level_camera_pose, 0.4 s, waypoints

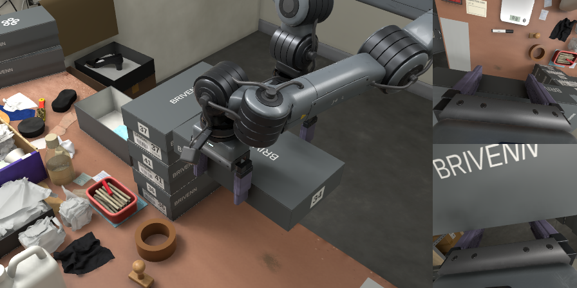R 141 607 735, 1 100 0, -71 1 70, 94. L 6 604 596, -1 100 0, -71 -1 70, 94. Base. Camera 1006, 0 65 76, 100 0 0
R535652434501600500429501570094 L501651399499600500429499570094 B500500500

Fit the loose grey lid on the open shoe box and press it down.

R535651433500600500430500572094 L501651400500600500430500571094 B500499500
